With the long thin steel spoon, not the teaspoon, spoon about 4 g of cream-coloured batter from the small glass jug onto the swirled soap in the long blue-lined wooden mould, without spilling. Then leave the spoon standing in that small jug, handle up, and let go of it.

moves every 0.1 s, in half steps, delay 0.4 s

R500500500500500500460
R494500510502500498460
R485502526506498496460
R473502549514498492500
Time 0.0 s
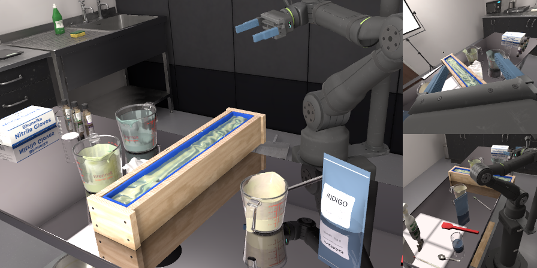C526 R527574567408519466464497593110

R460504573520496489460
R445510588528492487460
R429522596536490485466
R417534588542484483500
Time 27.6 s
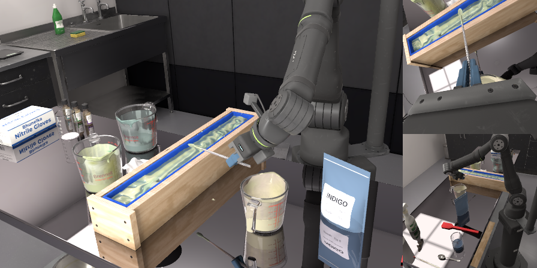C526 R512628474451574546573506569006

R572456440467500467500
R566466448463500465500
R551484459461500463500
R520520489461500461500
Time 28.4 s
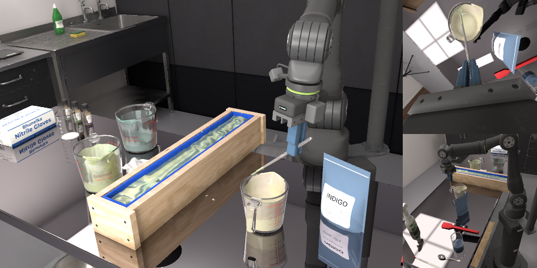C526 R544611448494600501575504566006

R494538506492500494500
R496520504
R502508500504500504500
R512516490531500529500
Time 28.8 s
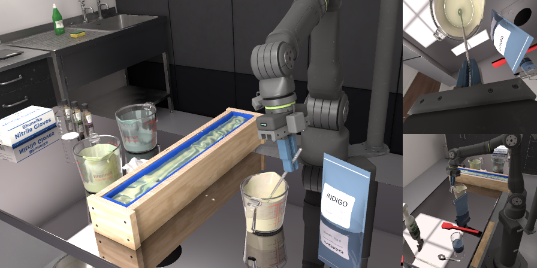C526 R542623451516596478576502565006

R521528481560500556500
R529530467576500572500
R531526461582500578500
R525530469582500580500
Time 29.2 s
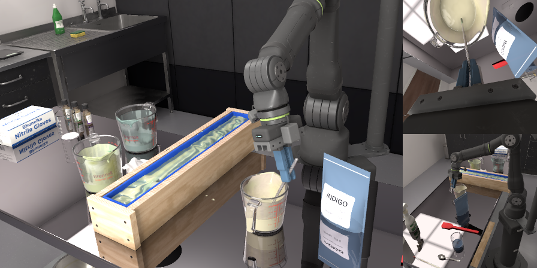C526 R541629452518596476576503565006

R519528481574500574500
R514496486545500545500
R510468488
R504470496
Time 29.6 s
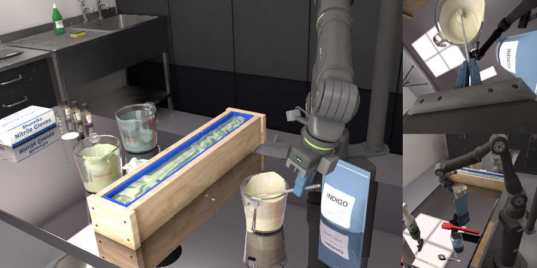C526 R547635446471592526574504567006

R502490498
hold
hold
hold
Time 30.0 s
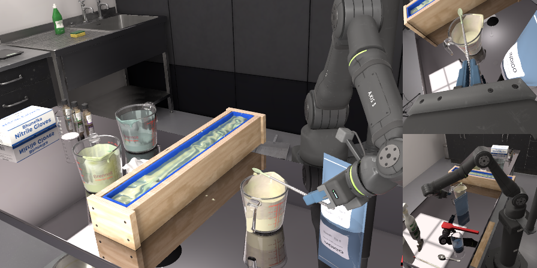C526 R550634443444563553572506569006

hold
hold
hold
hold
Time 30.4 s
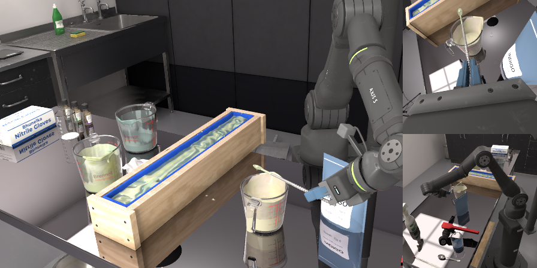C526 R550633442444563553572506569006

hold
hold
hold
hold
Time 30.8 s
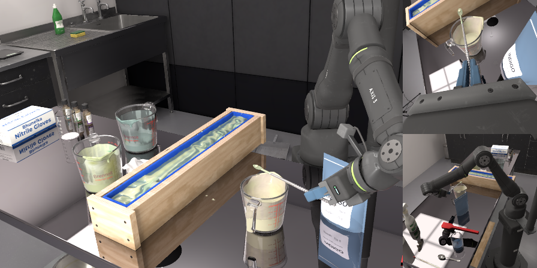C526 R550633442444563553572506569006

hold
hold
R500502500
R500502500502500502500
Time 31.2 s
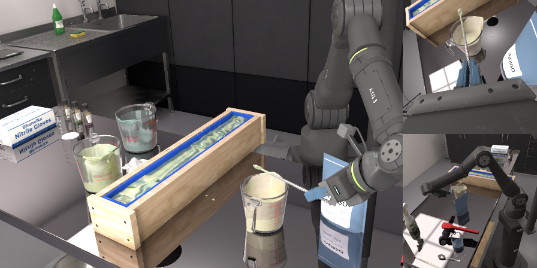C526 R550633442444563553572506569006

hold
hold
hold
hold
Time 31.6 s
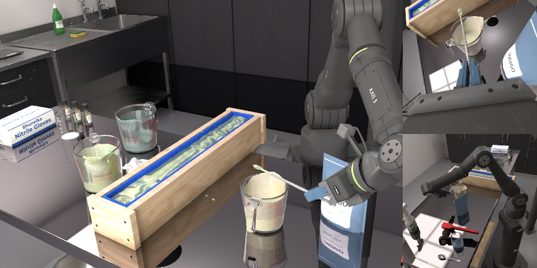C526 R550633442444563553572506569006

hold
hold
hold
hold
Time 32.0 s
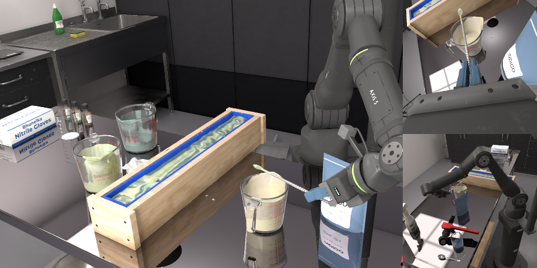C526 R550633442444562554572506569006

hold
hold
hold
hold
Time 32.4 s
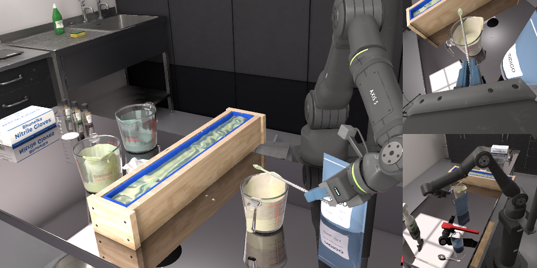C526 R550633442444562554572506569006

hold
hold
hold
hold
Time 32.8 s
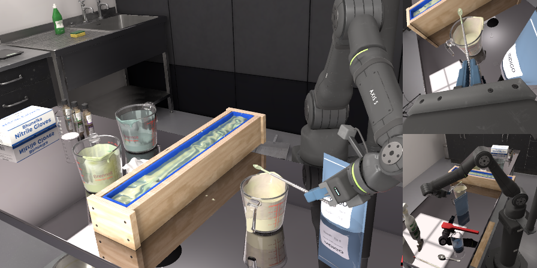C526 R550633442444562554572506569006

hold
hold
hold
hold
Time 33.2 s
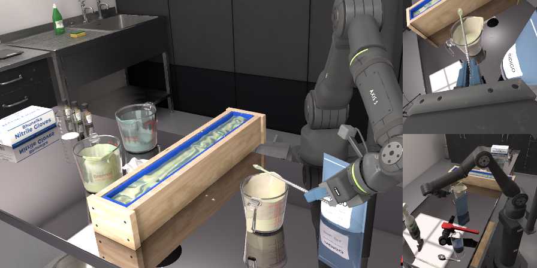C526 R550633442444562554572506569006

hold
R502500498
R504500496
R508500490
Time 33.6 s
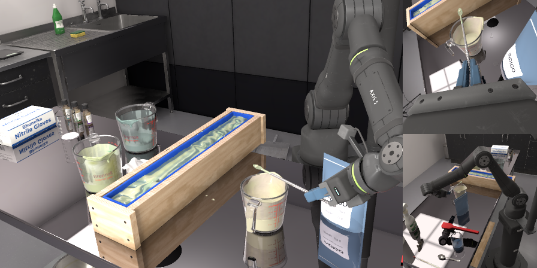C526 R550633442444562554572506569006

R512500486
R516500484
R519500481
R521500479
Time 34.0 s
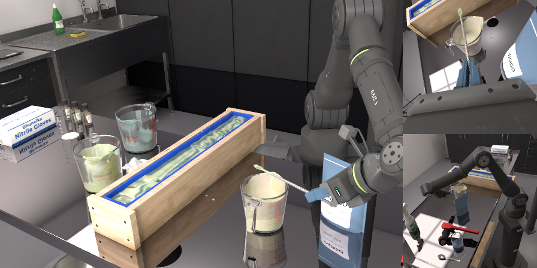C526 R550633442444562554572506569006

R521500479
R517500482
R514500486
R510500490
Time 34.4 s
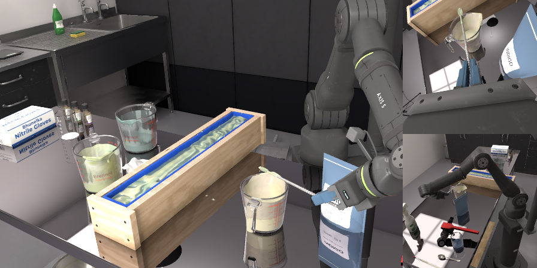C526 R554633438444562554572506569006

R506500492
R502500496
hold
hold
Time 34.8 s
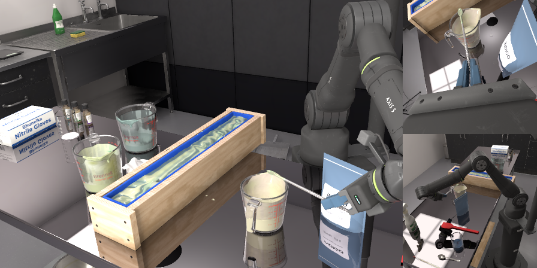C526 R557633435444562554572506569006

hold
hold
hold
hold
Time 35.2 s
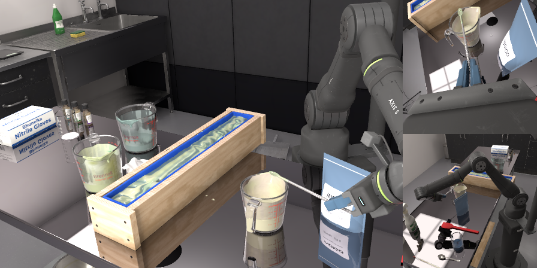C526 R558633434444562554572506569006

hold
hold
hold
hold
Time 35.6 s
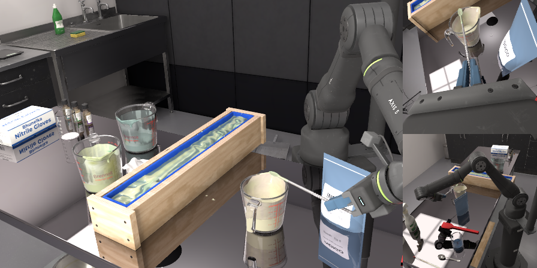C526 R558633434444562554572506569006

hold
R498490502492500492500
R494480506482500483500
R486464516471500473500
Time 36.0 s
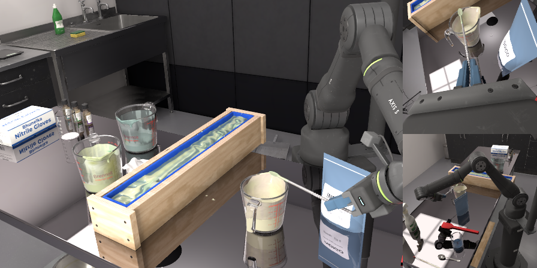C526 R558633434444562554572506569006

R481454521461498463500
R471444531455500457500
R465448535453500455500
R465462537453500455500
